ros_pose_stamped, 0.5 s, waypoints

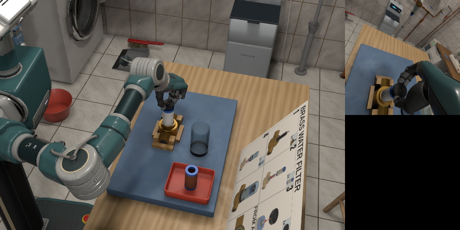R 489 93 170, 0 0 -100, 51 86 1, 29, tips 15 23 124, 24 67 125, 6 68 125, -10 43 56, -22 42 51. Camera 628 -849 1061, -9 70 -70, 99 15 1
pose: {position: {x: 0.4891, y: 0.0931, z: 0.1703}, orientation: {x: 0.263, y: 0.965, z: 0.002, w: 0.002}}
gripper: {position: 0.0291}
thumb: {thumb_x: 0.0151, thumb_y: 0.0234, thumb_z: 0.1241}
index: {index_x: 0.0237, index_y: 0.0670, index_z: 0.1249}
middle: {middle_x: 0.0063, middle_y: 0.0680, middle_z: 0.1249}
ring: {ring_x: -0.0100, ring_y: 0.0433, ring_z: 0.0560}
little: {little_x: -0.0219, little_y: 0.0418, little_z: 0.0509}

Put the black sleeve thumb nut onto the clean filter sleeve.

pose: {position: {x: 0.4887, y: 0.0935, z: 0.1677}, orientation: {x: 0.550, y: 0.835, z: -0.002, w: 0.001}}
gripper: {position: 0.0142}
thumb: {thumb_x: 0.0152, thumb_y: 0.0394, thumb_z: 0.1201}
index: {index_x: 0.0227, index_y: 0.0621, index_z: 0.1240}
middle: {middle_x: 0.0060, middle_y: 0.0589, middle_z: 0.1219}
ring: {ring_x: -0.0102, ring_y: 0.0428, ring_z: 0.0557}
little: {little_x: -0.0215, little_y: 0.0417, little_z: 0.0511}
